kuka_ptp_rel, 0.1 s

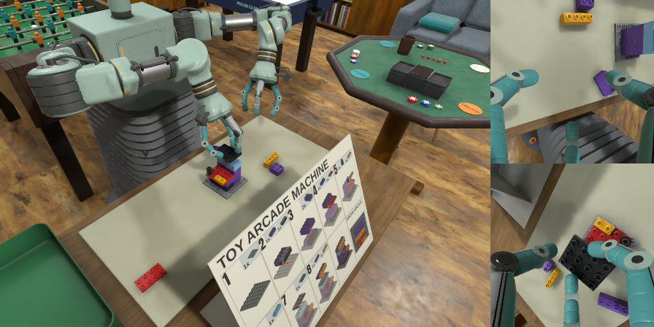R joints 108 25 -95 109 -135 100 53, 555 -65 141, 51 1 -86, -86 -3 -51, 43, tips 0 -28 147, 27 14 147, -27 14 147. L joints 96 56 -83 121 -106 79 -18, 470 160 116, 25 -46 -86, 42 -75 52, 87, tips 0 52 147, 45 -26 147, -44 -26 147. Torso joints 244. Base. Camera 957 -500 656, -45 56 -69, 75 66 5

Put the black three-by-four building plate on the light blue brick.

R: GRIP(28.7)
L: GRIP(87.6)
